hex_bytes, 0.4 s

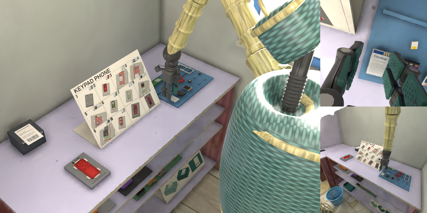R 62 1203 1513, -1 100 0, 64 1 77, 44. Camera 1264, 1 65 76, 100 -1 0

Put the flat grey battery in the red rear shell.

8128908D97EC7F48029C4
